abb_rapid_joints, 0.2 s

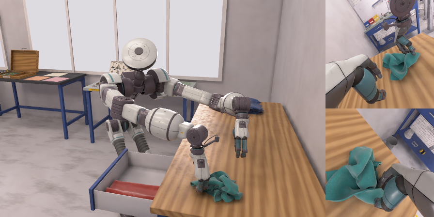R joints 128 15 -104 48 95 -78 58, 959 -86 842, -44 21 -87, 79 -38 -49, 36, tips 21 30 153, 30 86 155, 6 86 154. L joints 110 32 -58 70 71 -71 -2, 967 155 941, 0 0 -100, -83 56 0, 39, tips 21 -28 153, 30 -87 154, 6 -87 154. Torso joints 321. Base. Camera 1837 -827 1587, -81 49 -31, 52 85 0
T_ROB_R: MoveAbsJ [127.6,15.4,-104.5,47.9,94.8,-77.8,58.3], vmax, fine, tool0;
T_ROB_R: g_MoveTo 36.2;
T_ROB_R: Set_thumb [21.2,29.7,153.3];
T_ROB_R: Set_index [30.0,86.0,154.5];
T_ROB_R: Set_middle [6.0,86.4,154.3];
T_ROB_L: MoveAbsJ [109.9,31.5,-58.2,70.4,70.7,-71.0,-1.8], vmax, fine, tool0;
T_ROB_L: g_MoveTo 38.5;
T_ROB_L: Set_thumb [21.4,-28.3,153.0];
T_ROB_L: Set_index [29.6,-87.3,154.4];
T_ROB_L: Set_middle [5.8,-87.2,154.1];
Set_torso [321.2];
Set_base [0.0,0.0,0.0];

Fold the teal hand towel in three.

T_ROB_R: MoveAbsJ [127.6,15.4,-104.5,47.7,94.8,-77.9,58.2], vmax, fine, tool0;
T_ROB_R: Set_thumb [21.3,29.5,153.2];
T_ROB_R: Set_index [30.0,86.1,154.5];
T_ROB_R: Set_middle [5.9,86.6,154.3];
T_ROB_L: g_MoveTo 38.3;
T_ROB_L: Set_thumb [21.4,-27.8,153.3];
T_ROB_L: Set_index [29.7,-88.0,154.8];
T_ROB_L: Set_middle [5.8,-87.1,154.1];
Set_base [0.0,0.1,0.0];
